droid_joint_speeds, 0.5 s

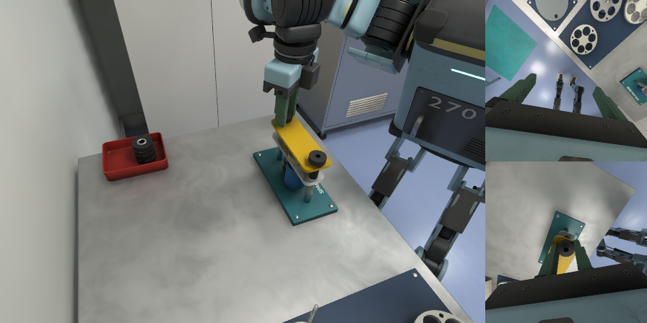R joints 153 64 -104 123 -70 95 142, 406 -296 131, 0 0 -100, -99 -10 0, 29. L joints 151 30 -96 95 -62 98 -115, 482 130 216, 0 0 -100, 0 -100 0, 110. Torso joints 363. Base. Camera 837 -53 491, -55 -44 -71, -63 77 1

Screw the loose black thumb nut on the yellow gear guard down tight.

[0.00, 0.00, 0.00, 0.00, 0.00, 0.00, 0.34, 1.00, 0.00, 0.00, 0.00, 0.00, 0.00, 0.00, 0.00, 0.00, 0.000, 0.000, 0.000, 0.000]
